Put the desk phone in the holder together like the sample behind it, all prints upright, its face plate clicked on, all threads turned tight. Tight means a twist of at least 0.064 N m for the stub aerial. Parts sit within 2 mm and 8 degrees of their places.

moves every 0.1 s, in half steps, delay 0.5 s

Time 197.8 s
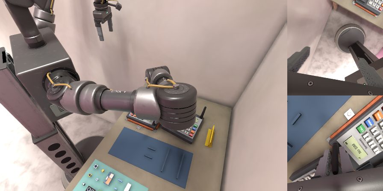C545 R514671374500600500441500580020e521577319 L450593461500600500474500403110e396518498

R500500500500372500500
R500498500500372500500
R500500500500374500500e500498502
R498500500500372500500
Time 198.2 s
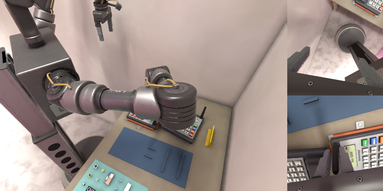C545 R514670374500600500406500534020e521577319 L450593461500600500474500403110e396518498

R500500500500372500500
R500500502500372500500e502498502
R500500500500372500500
R500500500500372500500
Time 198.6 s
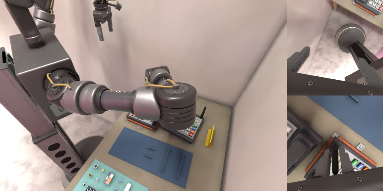C545 R514671374500600500408500460020e521577319 L450593461500600500474500403110e396518498

R500500500500372500500e499498496
R500500500500372500500
R498498500500372500500
R498498500500372500500e500498500
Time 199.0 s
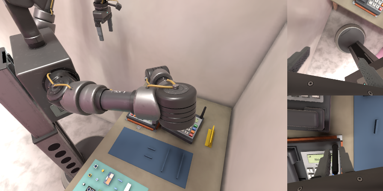C545 R514670374500600500470500404020e521577319 L450593461500600500474500403110e396518498

R500500500502372500500
R502500500500372500500
R500500500500372500500e500500500
R500500500500372500500
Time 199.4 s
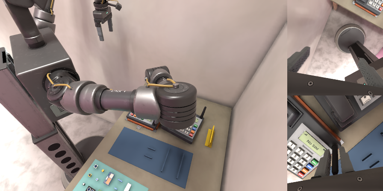C545 R514671374500600500562500421020e521576320 L450593461500600500474500403110e396518498

R500500500500372500500
R500500500500372500500e500500502
R500500500500372500500
R500500500500384500500
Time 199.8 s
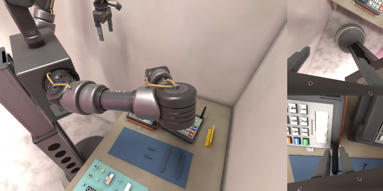C545 R514671374500600500600500496020e521577319 L450593461500600500474500403110e396518498

R500500500500406500500e499498504
R498500500500438500489
R498500500500470500500
R500498500
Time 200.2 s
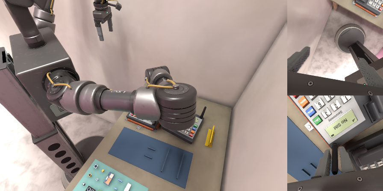C545 R514671374500600500569500573020e521577319 L450593461500600500474500403110e396517498

hold
hold
hold
R500498500500514500500
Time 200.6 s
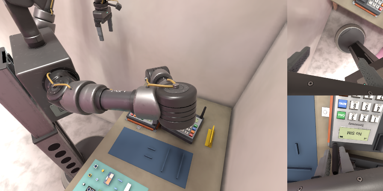C545 R514671374500600500510500599020e521576319 L450593461500600500474500403110e396518498

R500498500500536500500
R500500500500568500500
R500500500500598500500e500498500
R500500500500618500500
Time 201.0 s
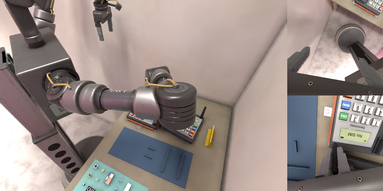C545 R514671374500600500507500600011e521576319 L450593461500600500474500403110e396518498

R500500500500628500500
R500500500500628500500e500500500
R500500500500628500500
R500500500500628500500
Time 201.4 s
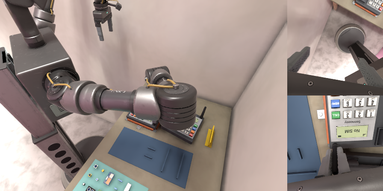C545 R514671374500600500537500593011e521577319 L450593461500600500474500403110e396517498

R498500500500630500500e500498500
R498500500500630500500
R498500500500628500500
R498500500500628500500e500500500
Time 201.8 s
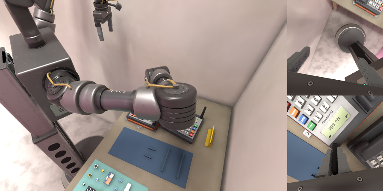C545 R514671374500600500594500535011e521577319 L450593461500600500474500403110e396518498

R498500500500628500500
R498500500500628500500
R498500500500628500500e500498500
R498500500500628500500
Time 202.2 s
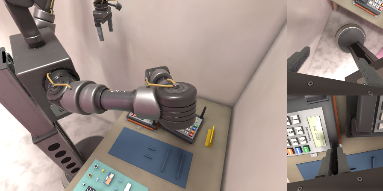C545 R514671374500600500592500460011e521576319 L451593461500600500474500403110e396518498

R498500500500628500500
R498500500500628500500e500500500
R500500502500628500500
R500500502500628500500
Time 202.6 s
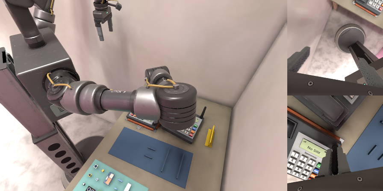C545 R514671374500600500520500402011e521577319 L451593461500600500474500403110e396518498

R500500502500628500500e502500502
R500500502500628500500
R500500500500628500500
R500500500500628500500e498500498
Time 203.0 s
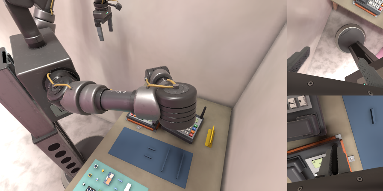C545 R514671374500600500438500421011e521577319 L451593461500600500474500403110e396518498

R500500500500628500500
R500500500500614500500
R500500500500592500500
R500500500500560500500e500496502
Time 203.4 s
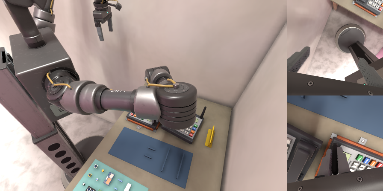C545 R514671374500600499400500496011e521576320 L450593461500600500474500403110e396517498

R500500500500530500500
hold
hold
hold
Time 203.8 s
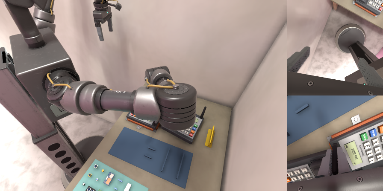C545 R514671374500600500428500569011e521577319 L450593461500600500474500403110e396518498

R500500500500498500509
hold
hold
hold
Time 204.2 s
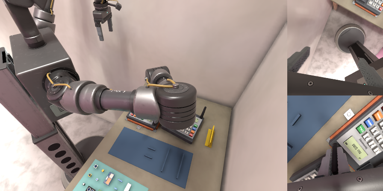C545 R514671374500600500443500582011e521576319 L450593461500600500474500403110e396518498

R500500500500488500500
R500500500500464500500
R500500502500432500500
R500500502500402500500
R500500500500384500500e500494500
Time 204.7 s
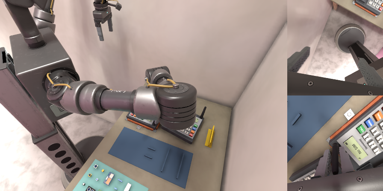C545 R514671374499600500442500582020e521577319 L450593461500600500474500403110e396518498

R500500500500374500500
R500498500500372500500
R498498500500372500500
R498500500500372500500e500498498
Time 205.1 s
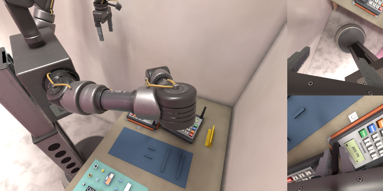C545 R514671374500600500431500572020e521577319 L450593461500600500474500403110e396518498

R500500500500372500500
R500500500500370500500
R500500500500370500500e500498500
R498500500500370500500
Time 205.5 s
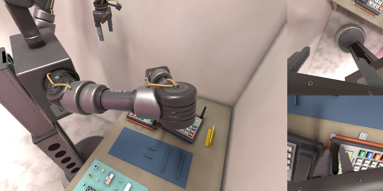C545 R514671374500600500400500503020e521577320 L450593461500600500474500403110e396518498

R500500500500372500500
R498500500500372500500e499498496
R500500500500372500500
R500498500500372500500
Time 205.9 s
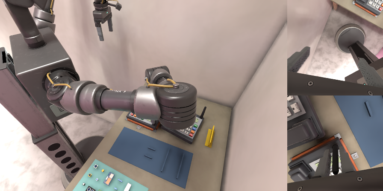C545 R514671374500600500441500419020e521577320 L450593461500600500474500403110e396518498

R500498500500372500500e499496496
R500500500500372500500
R500500500500372500500
R500500500500370500500
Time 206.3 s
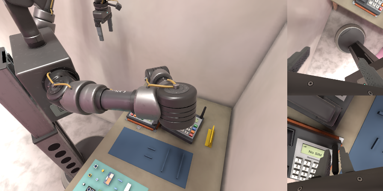C545 R514671374500600500523500403020e521577320 L450593461500600500474500403110e396518498

R500500500500372500500e500500500
R500500500500372500500
R500500500500372500500e500494502
R500500500500372502500
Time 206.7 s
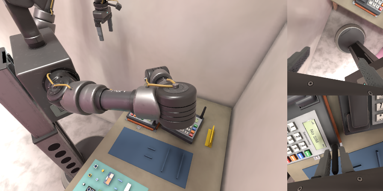C545 R514671374500600500589500454020e521576319 L450593461500600500474500403110e396518498

R500500500500372500500
R500500500500384500500
R500500500500406500500e500496502
R500500500500440500489
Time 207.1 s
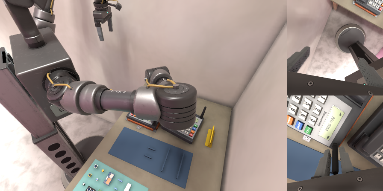C545 R514671374500600500592500538020e521577319 L450593461500600500474500403110e396517498

R500498500500470500500
hold
hold
R498498500500514500500
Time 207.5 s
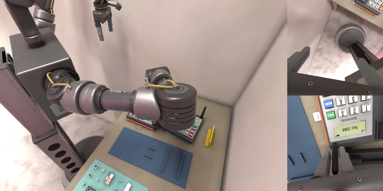C545 R514671374500600500534500594020e521577319 L450593461500600500474500403110e396517498

R498498500500538500500
R498498500500568500500
R498498500500598500500
R498498500500618500500e500496502
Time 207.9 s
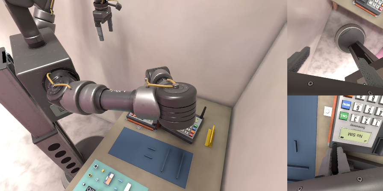C545 R514671374500600500506500600012e521576319 L450593461500600500474500403110e396518498

R498498500500628500500
R498498500500630500500
R500498500500628500500e500500502
R500498500500628500500
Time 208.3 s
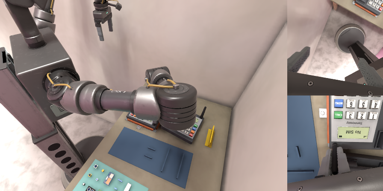C545 R514671374500600500529500596011e521577319 L451593461500600500474500403110e396518498

R500500502500628500500
R498500502500628500500e500496500
R500500500500628500500
R500500500500626500500
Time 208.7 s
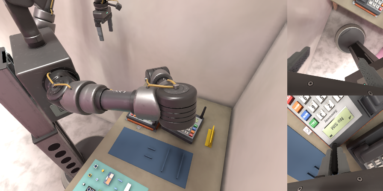C545 R514671374500600500590500544011e521577319 L451593461500600500474500403110e396517498

R500500500500628500500
R500500500500628500500e501500504
R500500500500628500500
R500500500500628500500e500492502
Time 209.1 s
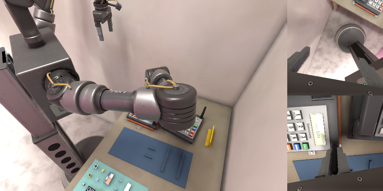C545 R514671374500600500592500460011e521577319 L450593461500600500474500403110e396518498

R500500500500628500500
R500500500500628500500
R500500500500628500500
R500500500500628500500e500496500
